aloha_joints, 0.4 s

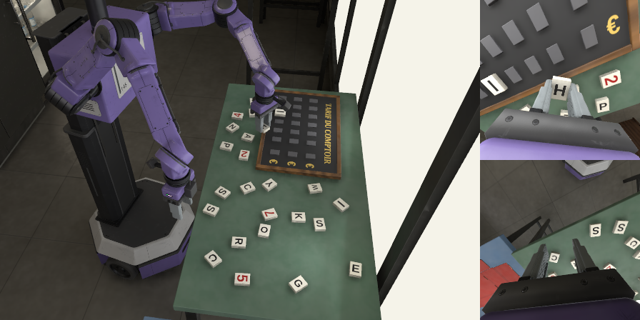R joints 141 -9 -29 101 48 -60 -22, 491 -380 965, 0 0 -100, 5 100 0, 48. L joints 99 27 67 79 77 86 0, 572 126 883, 0 0 -100, -42 -91 0, 32. Torso joints 740. Base. Camera 888 -996 1896, -24 65 -72, 94 35 1
[1.726, 0.463, 1.162, 1.386, 1.342, 1.501, -0.007, 0.34, 2.467, -0.162, -0.508, 1.771, 0.842, -1.044, -0.376, 0.51, 0.740, 0.000, 0.000, 0.000]

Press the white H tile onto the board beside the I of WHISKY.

[1.750, 0.690, 1.121, 1.407, 1.328, 1.507, 0.132, 0.23, 2.383, -0.202, -0.341, 1.747, 0.797, -0.911, -0.227, 0.51, 0.740, 0.000, 0.000, 0.000]
